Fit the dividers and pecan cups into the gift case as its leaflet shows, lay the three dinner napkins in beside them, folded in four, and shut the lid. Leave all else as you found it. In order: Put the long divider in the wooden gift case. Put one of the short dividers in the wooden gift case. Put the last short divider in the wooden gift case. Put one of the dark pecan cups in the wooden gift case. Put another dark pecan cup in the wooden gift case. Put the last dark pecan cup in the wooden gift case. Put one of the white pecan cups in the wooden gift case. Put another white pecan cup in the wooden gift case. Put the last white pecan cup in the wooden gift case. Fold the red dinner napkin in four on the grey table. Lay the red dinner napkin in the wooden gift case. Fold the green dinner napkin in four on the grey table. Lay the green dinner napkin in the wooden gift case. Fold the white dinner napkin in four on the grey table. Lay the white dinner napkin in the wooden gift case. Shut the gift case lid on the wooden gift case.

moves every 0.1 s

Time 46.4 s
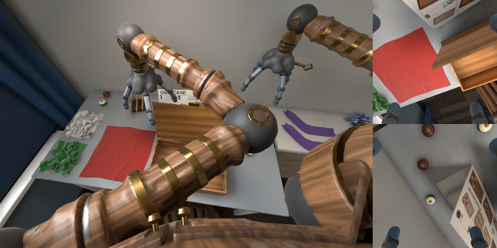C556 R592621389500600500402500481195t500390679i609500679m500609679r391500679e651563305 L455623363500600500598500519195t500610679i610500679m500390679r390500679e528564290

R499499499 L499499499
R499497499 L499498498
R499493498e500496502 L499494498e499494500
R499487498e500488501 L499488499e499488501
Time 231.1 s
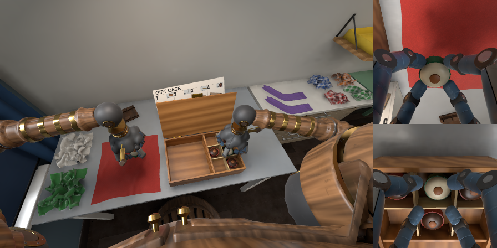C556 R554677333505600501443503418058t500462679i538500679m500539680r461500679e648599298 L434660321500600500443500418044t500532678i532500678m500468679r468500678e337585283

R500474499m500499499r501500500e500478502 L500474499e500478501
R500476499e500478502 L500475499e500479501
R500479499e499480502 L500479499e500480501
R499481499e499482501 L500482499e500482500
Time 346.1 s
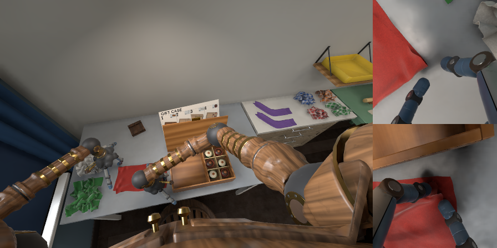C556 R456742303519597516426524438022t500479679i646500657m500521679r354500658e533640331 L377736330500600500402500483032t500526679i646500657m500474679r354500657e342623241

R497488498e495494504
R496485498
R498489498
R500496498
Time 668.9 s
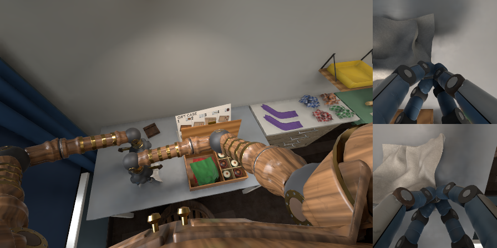C556 R435729308499600500443500418004t500489680i515501680m500513681r486502679e536646325 L429730341500600501418499557003t500508683i511500681m499485679r491497683e353612288

R514488492 L514487493
R515489492 L515488492
R515489492 L515489491
R515489492 L515489492
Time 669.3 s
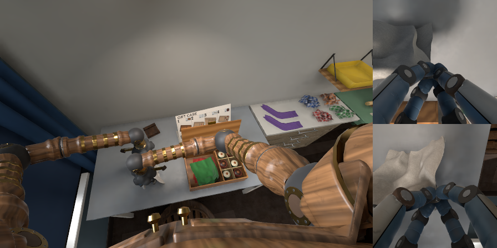C556 R441725304499600500443500418004t500489680i515501680m500513681r486502679e542646325 L434725338500600501418499557003t500508683i511500681m499485679r491497683e353611290

R515489491 L516489492
R515489491 L516489491
R516489491 L515489491
R515490492 L515490491
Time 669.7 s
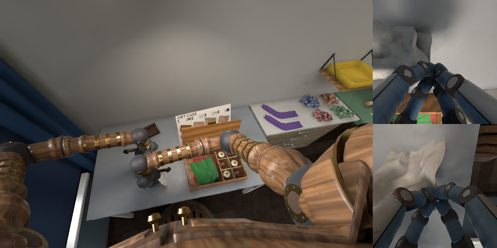C556 R447720301499600500443500418004t500489680i515501680m500513681r486502679e548647326 L441720335500600501418499557003t500508683i511500681m499485679r491497683e354611291

R513491493e507497505 L514491492
R511493494 L511492494
R509494495 L508494496
R506496497 L506496497
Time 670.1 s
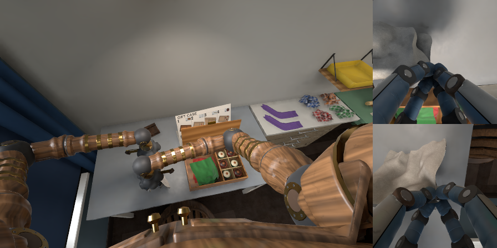C556 R451717298500600500443500418004t500489680i515501680m500513681r486502679e551646327 L444717333500600501418499557003t500508683i511500681m499485679r491497683e355611293

R504497498 L505497497
hold
hold
hold
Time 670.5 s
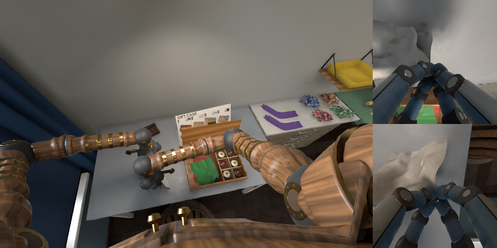C556 R452716298500600500443500418004t500489680i515501680m500513681r486502679e551646327 L445717332500600500418499557003t500508683i511500681m499485679r491497683e356611293

Rm500473483
hold
hold
hold
hold
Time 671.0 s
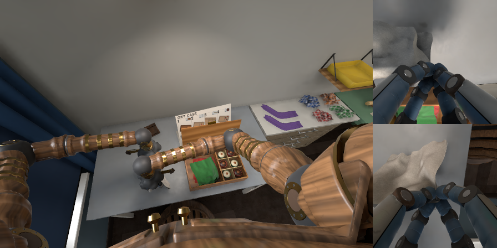C556 R452716298500600500443500418004t500489680i515501680m500513681r486501679e551646327 L445717332500600500418500557003t500508683i511500681m499485679r491497683e356611293

hold
hold
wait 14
Re499504502 Le499501502
R501498499e499508503 L501498499e498504503
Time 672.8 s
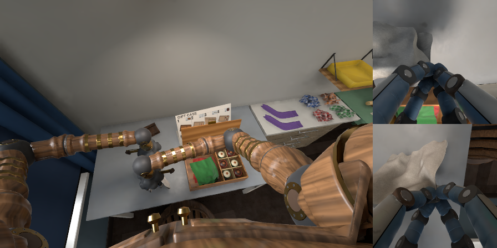C556 R452715298500600500443500418004t500489680i515501680m500513681r486502679e551645327 L445715332500600500418500557003t500508683i511500681m499485679r491497683e356610294

Re499511503 Le498507503
Re498512504 Le497508503
Re497514505 Le497509503
Re497514504 Le497509503
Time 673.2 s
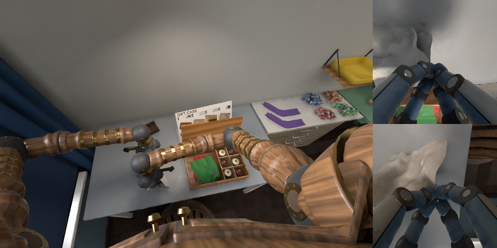C556 R451708298500600500443500418004t500489680i515501680m500513681r486502679e551644329 L445708332500600501418499557003t500508683i511500681m499485679r491497683e354607294

R501500499e497514504 L502499499e498509503
Re497513504 L501500499e498509503
Re497512504 Le498508502
R502500499e498509503 Le499506502
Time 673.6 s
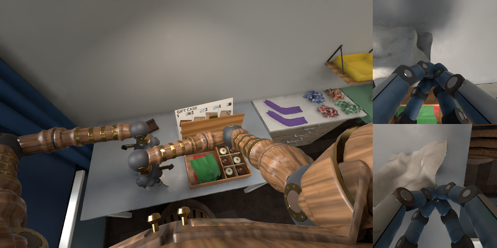C556 R451701298500600500443500418004t500489680i515501680m500513681r486502679e550643330 L445701332500600501418499557003t500508683i511500681m499485679r491497683e353603295

Re499506502 L501500499
hold
hold
hold
hold
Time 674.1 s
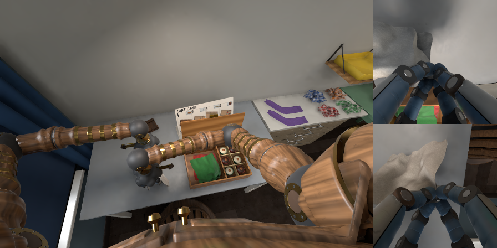C556 R452699298500600500443500418004t500489680i515501680m500513681r486502679e549643330 L445699332500600500418500557003t500508683i511500681m499485679r491497683e352602295

hold
R502500500 L503500499
R504501500 L505501500
R508503500 L507502500
R511504500 L511504500
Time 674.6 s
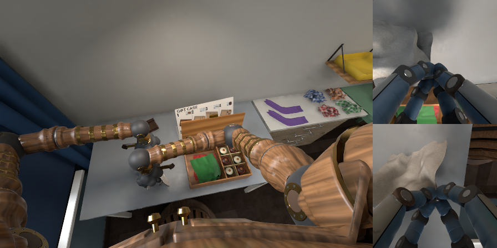C556 R453700299500600500443500418004t500489680i515501680m500513681r486502679e551643330 L447700332500600500418500557003t500508683i511500681m499485679r491497683e354603296

R514505500 L515505501501500500500
R517506501501500500500 L517506501
R519507501 L518507501502500501500
R519508501 L520508502
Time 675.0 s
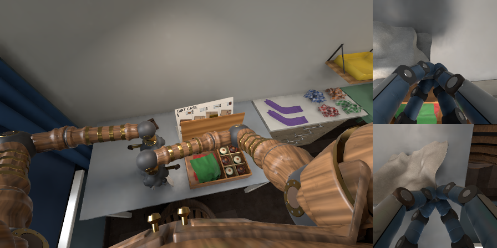C556 R459702299500600501443501418004t500489680i515501680m500513681r486502679e558643330 L452702333499600501418499557003t500508683i511500681m499485679r491497683e359607300

R520508502501500500500 L521508502501500500500
R521508502 L520508502502500500500
R521508502 L521508501502500500500
R520508502501500500500 L521508501
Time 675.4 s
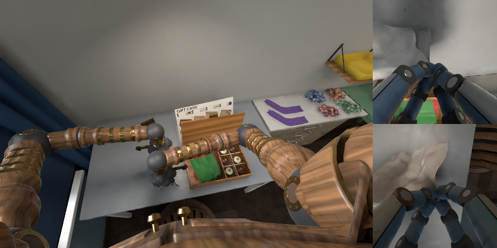C556 R468707300499600502443501418004t500489680i515501680m500513681r486502679e567642330 L462707334499600504418497557003t500508683i511500681m499485679r491497683e366612304

R520508502 L520507502501500500500
R520508502 L520507502
R520508502 L520508502501500500500
R520507502 L520508502
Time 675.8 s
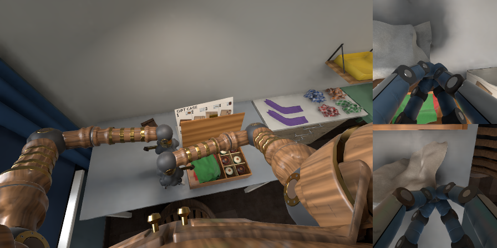C556 R477710302499600503443502418004t500489680i515501680m500513681r486502679e576640330 L471710336499600504418496557003t500508683i511500681m499485679r491497683e374616308

R521507503 L520507502
R521507502 L520506503
R520507502 L520506503
R520507503 L520507502
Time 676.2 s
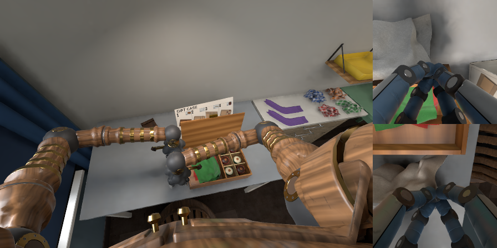C556 R486714303499600503443502418004t500489680i515501680m500513681r486502679e585636330 L480714337499600504418496557003t500508683i511500681m499485679r491497683e382619311

R520506503 L520507502
R520506503 L520505503
R520505503 L521505502
R520504503 L521505502
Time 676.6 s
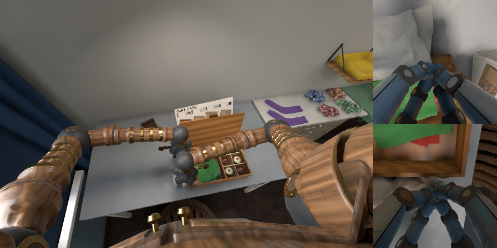C556 R495717305499600503443502418004t500489680i515501680m500513681r486502679e594632329 L489717339499600504418496557003t500508683i511500681m499485679r491497683e391623314

R520504502e520491496 L520503503
R521504503e520491496 L520503503
R521503503e519489498 L520503502
R520503503e519488498 L520502503
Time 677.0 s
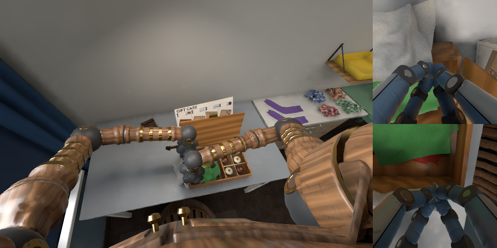C556 R504718306499600503443502418004t500489680i515501680m500513681r486502679e603628328 L498719340499600504418496557003t500508683i511500681m499485679r491497683e400624317

R520502503e518488497 L520502503
R520503502 L520503502
R520503503 L520503502
R520503503 L520503503e520500506
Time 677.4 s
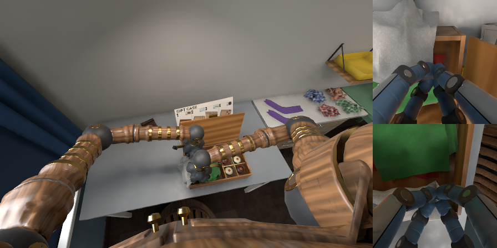C556 R513720308499600503443502418004t500489680i515501680m500513681r486502679e611622326 L507720342498600504418496557003t500508683i511500681m499485679r491497683e409626319

R520504503 L520503503e521499506
R520505502 L519504503
R520505503 L519505502
R520505503 L519505502
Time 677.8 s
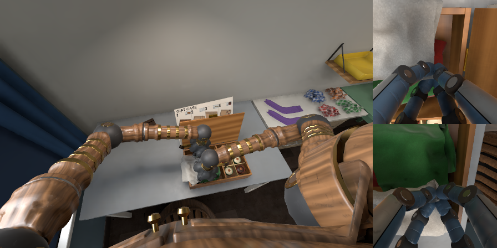C556 R522722310499600503443502418004t500489680i515501680m500513681r486502679e619617324 L516722344498600504418496557003t500508683i511500681m499485679r491497683e418626321

R519505503 L520506502
R518506502 L519506503
R518506503 L517505502
R516505502 L516505502
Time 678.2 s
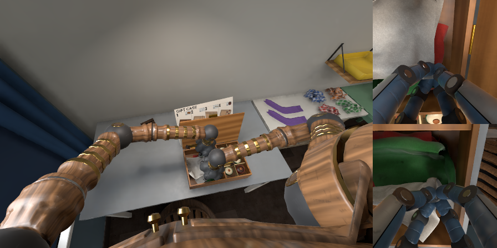C556 R531725311499600503443502418004t500489680i515501680m500513681r486502679e625612322 L525725345498600504418496557003t500508683i511500681m499485679r491497683e427627321

R513504501e510494494 L513504502
R510503501 L509502500
R506502500 L506501500
R503501499 L504501500
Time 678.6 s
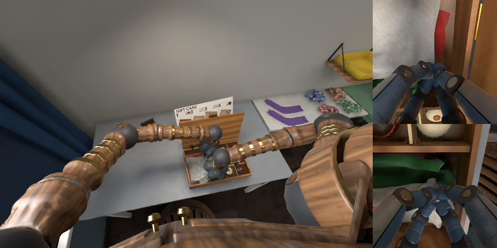C556 R536727312499600503443502418004t500489680i515501680m500513681r486502679e628610319 L530727346499600504418496557003t500508683i511500681m499485679r491497683e432627321

R501500499
hold
hold
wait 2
L499499498
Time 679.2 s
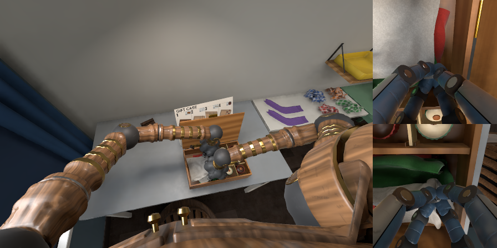C556 R536727312499600503443502418004t500489680i515501680m500513681r486502679e628609319 L530727346499600505418496557003t500508683i511500681m499485679r491497683e433628321

R498500499 L498499498
L497499499
R498499499
hold
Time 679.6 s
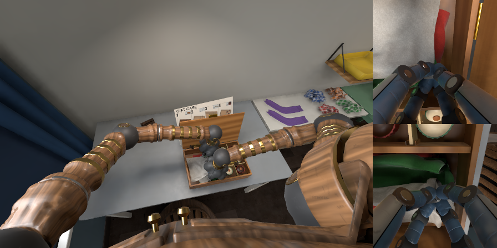C556 R536727312500600503443502418004t500489680i515501680m500513681r486502679e628610320 L530727346499600505418496557003t500508683i511500681m499485679r491497683e432628321

R499499498
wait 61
R500500499 L500500499
R501500499
R502499500 L501499499
